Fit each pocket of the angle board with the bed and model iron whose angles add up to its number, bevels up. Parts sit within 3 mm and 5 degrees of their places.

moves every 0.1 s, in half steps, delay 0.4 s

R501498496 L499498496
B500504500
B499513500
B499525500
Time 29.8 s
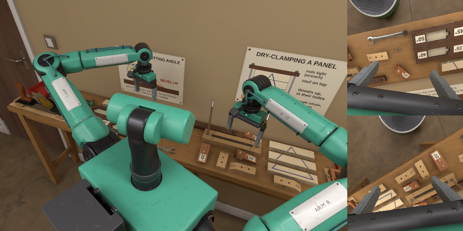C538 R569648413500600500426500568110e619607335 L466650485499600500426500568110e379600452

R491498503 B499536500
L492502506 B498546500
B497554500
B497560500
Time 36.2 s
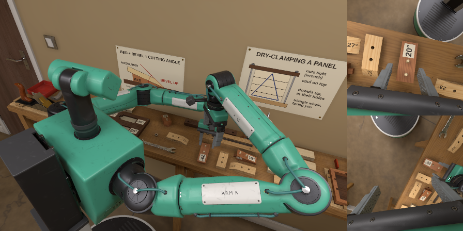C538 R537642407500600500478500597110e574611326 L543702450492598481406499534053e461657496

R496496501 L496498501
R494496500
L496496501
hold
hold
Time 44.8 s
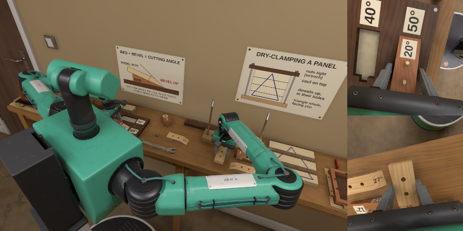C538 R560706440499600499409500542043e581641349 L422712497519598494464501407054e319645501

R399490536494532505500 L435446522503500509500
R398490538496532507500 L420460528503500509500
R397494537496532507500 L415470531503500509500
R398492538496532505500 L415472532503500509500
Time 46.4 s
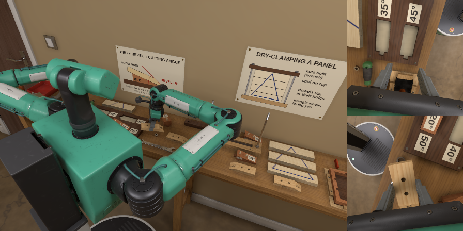C538 R469695476477597497488500599043e552635414 L371686517500600500464500407054e296629462

R400504540504532507500
R404512540504532507500
R424524531502526507500
R450532520503520505500
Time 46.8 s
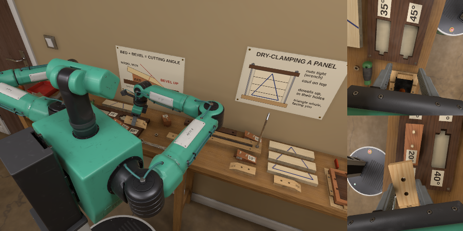C538 R447694486471596503512501599043e538635426 L371686517500600500464500407054e296629462

R476522509
hold
hold
hold
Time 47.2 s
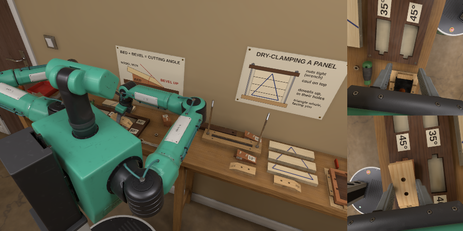C538 R427699494468594510533501594043e522637435 L371687517500600500464500407054e296629463

hold
hold
R502502501
R501508502502502501500
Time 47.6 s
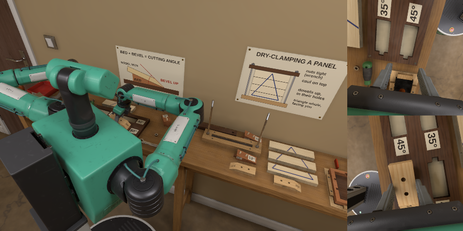C538 R426700495468594512536500593043e520639436 L372686517500600500464500407054e296629463

R499508502
R498508499
R497508497
R497508497
R496512499
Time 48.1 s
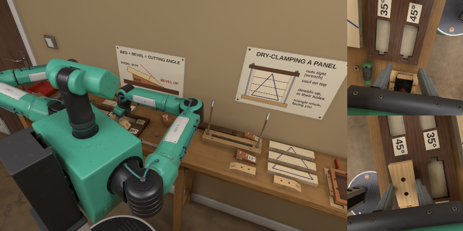C538 R426702496468594513537500593043e520639436 L371686517500600500464500407054e296629463

R494516500
hold
hold
hold
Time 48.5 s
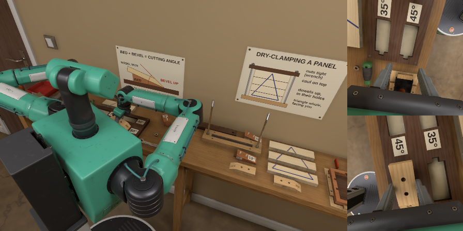C538 R425704496468594513537500593043e519640436 L371686517500600500464500407054e296629463

R499500498501500498511
hold
hold
hold
R501498496
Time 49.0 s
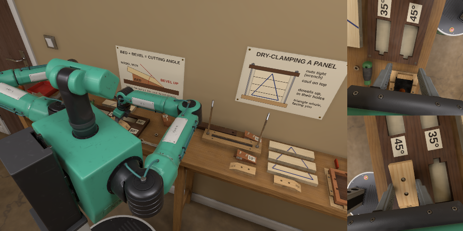C538 R424706496468594513537499593046e518641437 L372686517500600500464500407054e296629463

hold
R507484496
R517458491
R542450479
R571458467e562472469
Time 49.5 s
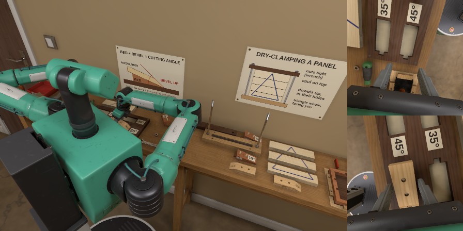C538 R424706496468594513537499593054e518641437 L371686517500600500464500407054e296629463

R590472459498500499500e579476455 L512498495502502501500
R597482456499500498500 L528500496502506501500
R598492455 L545504497500510500500
R598496455499498498500 L562508496500516500500
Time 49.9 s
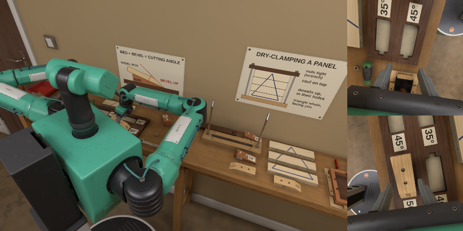C538 R431698493469594513537499593054e523637434 L371687517500600500464500407054e296629463

R598500455 L573508493500518500500
R598502455497500497500 L575508494500518500500
R598502455 L575506494500518500500
R598502455 L576506492500518500500
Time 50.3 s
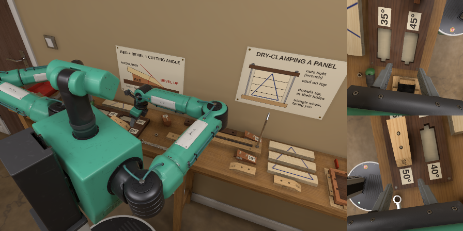C538 R453695484470594513537499593054e541633423 L379687516500600500458500409054e298631468

R598504455 L577508494500518500500
R598502455499500498500e551500423 L577508494500518500500
R597502456e545494422 L575508494501518498500
R597502456499500498500e541502421 L575508494501518498500
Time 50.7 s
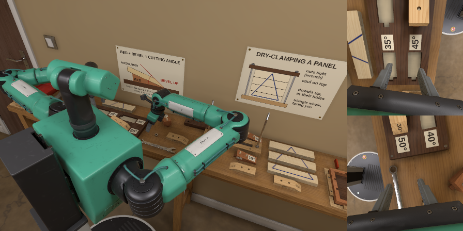C538 R474696474471595512536499593054e557634408 L396689516500600500446500416054e306636485

R596502454e538510417 L575506494500518500500
R598502455499500498500e530506421 L577506494502518501500
R598504455 L577508494502518501500
R598502455499500498500 L575508494501518498500
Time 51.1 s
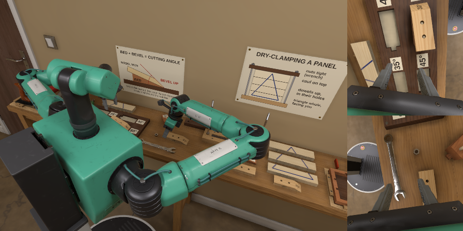C538 R496697465472595512536499593054e569634390 L413692515500600500435500424054e320644501

R598502455 L575508494501518498500e582522540
R595502456499498498500 L575506494500518500500
R597502456 L577506494500518500500
R597502456499500498500e506498433 L577508494501518498500
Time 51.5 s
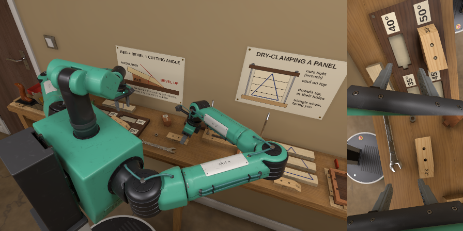C538 R521698454473596511537499593054e578636366 L433694514500600500423500436054e341653516

R597502456 L575506496501518498500
R597500456499500498500 L575506496502518501500
R595500456499500498500 L575508494502518501500e581508514
R595502456499500498500 L575508494501518498500
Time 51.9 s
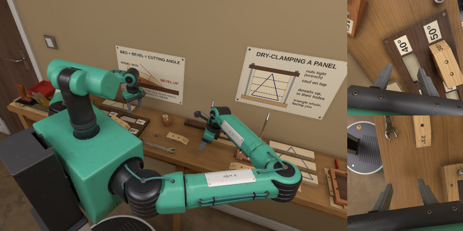C538 R540698446474596510536500593054e580638353 L448696514500600500416500446054e355657522

R595504456499500496500 L575508496501518498500
R595504456 L575510496501518498500
R597502456499500498500 L576506496501518498500
R597502456 L575506496500518500500
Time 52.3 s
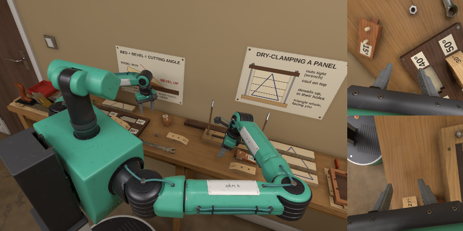C538 R562699436475596510536500593054e581638339 L465698513499600500409499458054e373660526

R594500458499500498500e498498487 L564506497500516500500
R594500458 L549506496501512498500
R594500458499500496500 L530502499502508499500
R594502458 L511500499
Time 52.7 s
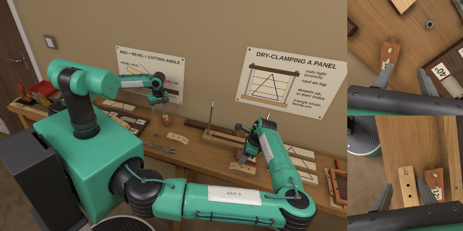C538 R587700425477597509536500593054e580640329 L485700512499600500404499473054e394663526

R594500458 L500498500
R593502457499500498500
R584502463
R572500470499500496500e504494528
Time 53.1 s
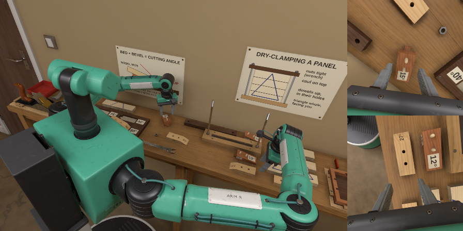C538 R606701417478597508536500593054e580640327 L492701512499600501402499479054e402663526

R548498479e505496525
R517496491
hold
hold
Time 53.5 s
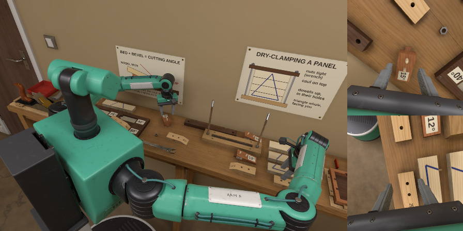C538 R628702407479598508536500593054e580641331 L493701512499600501402500479054e402663526

R498498501
hold
hold
R495496503 L495498503
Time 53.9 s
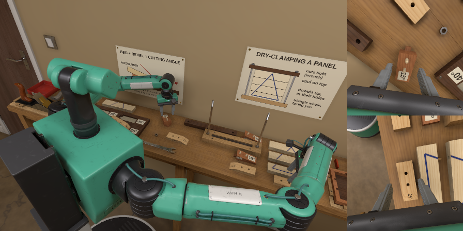C538 R631702405480598508536500593054e580641331 L492701512500600501402500479054e402663526

hold
hold
hold
L496518501499500498500
L494538500
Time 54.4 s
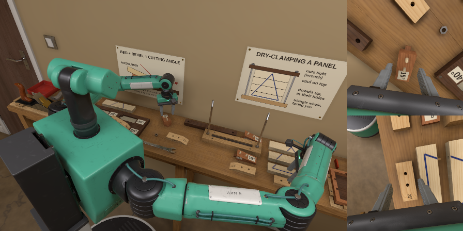C538 R631702406480598508536500593054e580641331 L492701512500600501402500479054e401663526

L493548502
R498498501 L496548501
L498538499
L498524499
